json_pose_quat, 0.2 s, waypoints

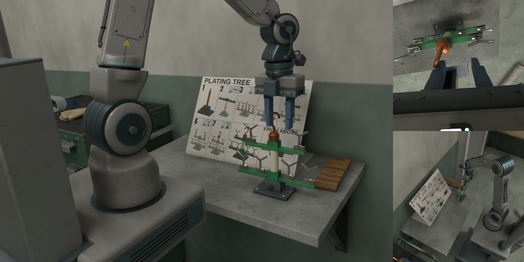R 396 -201 214, -1 0 -100, -10 -99 0, 43. Base. Camera -352 -546 477, 73 60 -32, 61 -79 -8
{"arm": {"position": [0.396, -0.201, 0.214], "rotation": [0.001, -0.999, 0.051, 0.004], "gripper": 0.043}, "base": [0.000, 0.000, 0.000]}

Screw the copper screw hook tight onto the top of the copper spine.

{"arm": {"position": [0.429, -0.184, 0.214], "rotation": [0.004, -0.996, -0.084, 0.004], "gripper": 0.044}}
